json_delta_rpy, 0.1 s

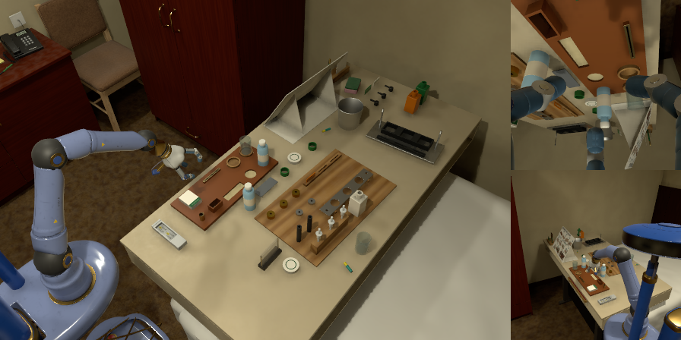R 633 -21 1073, 51 -18 -84, 70 66 28, 61, tips 0 -39 146, 34 19 146, -34 19 146. Base. Camera -59 -1005 2332, 49 46 -74, 64 -76 -5

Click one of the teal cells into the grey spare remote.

{"base": {"forward": -0.7, "left": -27.0, "turn_left": -0.1}}
